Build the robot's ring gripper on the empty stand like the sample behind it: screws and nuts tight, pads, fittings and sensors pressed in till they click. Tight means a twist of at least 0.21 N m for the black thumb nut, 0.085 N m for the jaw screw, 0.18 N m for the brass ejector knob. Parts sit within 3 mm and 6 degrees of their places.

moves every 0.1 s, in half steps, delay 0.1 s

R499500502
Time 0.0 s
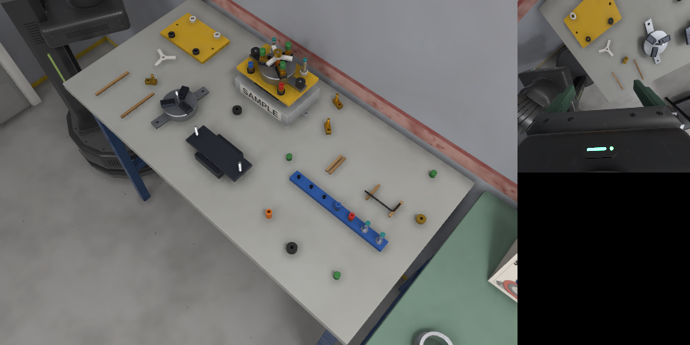C561 R407686512500600500532500405110e348604580

B498499501
B492498504
B485496508
B477494511
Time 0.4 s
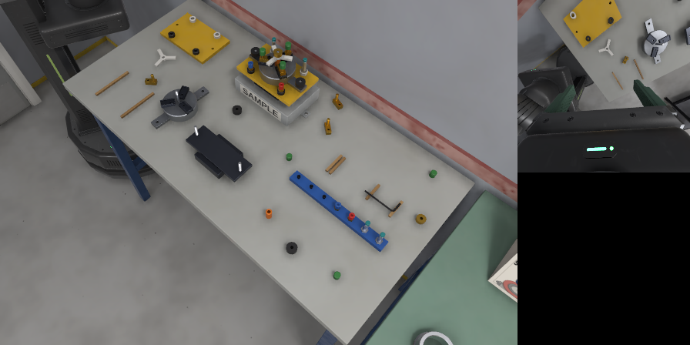C561 R406686512500600500532500405110e347604579

B469492515
B462491519
B456489522
B450487525
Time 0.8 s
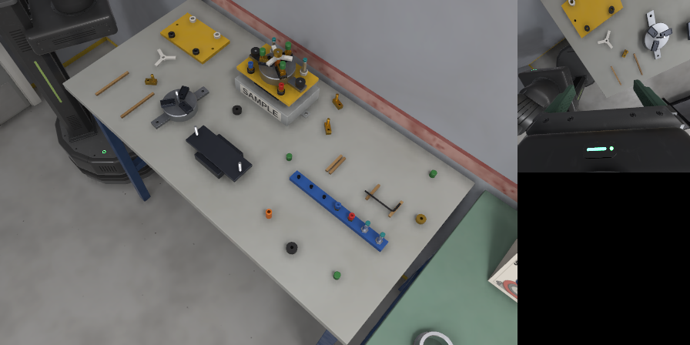C561 R397686507500600500537500407110e336604573

B445485527
B441484529
B437482532
B434481534
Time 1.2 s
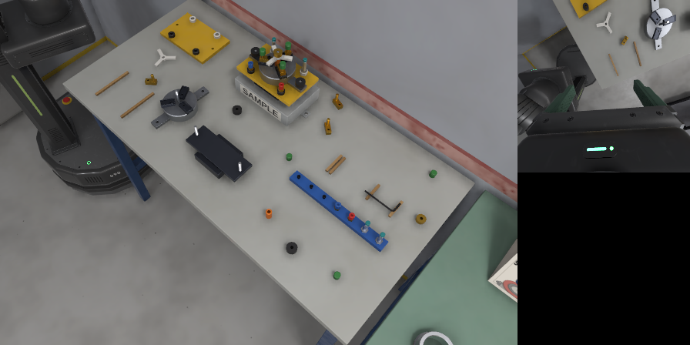C561 R382686499500600500545500411110e317604560

B432481534
B430481534
B430481535
B431481535
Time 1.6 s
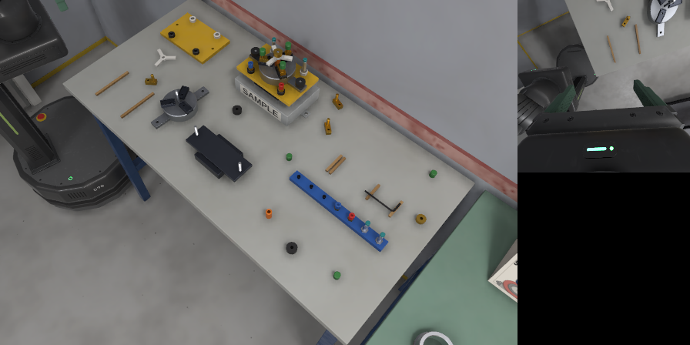C561 R365686487500600500554500416110e294604541

B433481534
B435482533
B438483531
B441485529
